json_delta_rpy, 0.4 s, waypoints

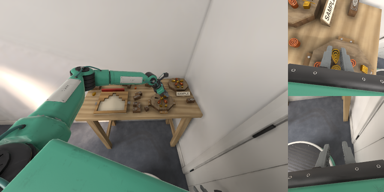R 257 -264 627, 59 26 -76, 43 -90 2, 30. L 717 30 870, 28 -59 -76, -90 -43 1, 20. Base. Head 18 45. Camera 131 25 1417, 67 22 -71, 31 -95 0

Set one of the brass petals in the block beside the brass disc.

{"right": {"position": {"x": -0.1, "y": 0.0, "z": 0.0}, "rotation": {"roll": 0.1, "pitch": 0.0, "yaw": 0.0}}, "left": {"position": {"x": 2.8, "y": -4.3, "z": -14.0}, "rotation": {"roll": 0.0, "pitch": -0.1, "yaw": 0.1}, "grip": 0.13}, "base": {"forward": 0.1, "left": 0.0, "turn_left": 0.0}, "head": {"pan": -0.1, "tilt": -0.1}}
